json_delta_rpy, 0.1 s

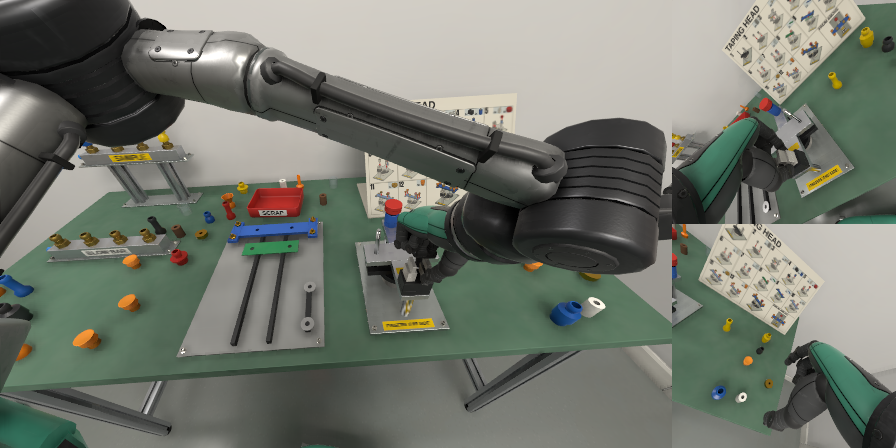R 459 -379 217, 0 0 -100, 98 18 -1, 53, tips 15 0 124, 15 93 125, 6 44 74, -10 40 66, -22 39 60. L 390 -58 136, -3 10 -99, -97 -25 0, 5, tips 14 -34 124, 15 -64 125, 7 -45 62, -10 -43 56, -22 -42 51. Base. Head 12 31. Camera 165 18 405, 74 18 -65, 20 -98 -4

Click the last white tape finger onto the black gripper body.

{"left": {"position": {"x": 0.1, "y": -0.1, "z": -0.4}, "grip": 0.06}}
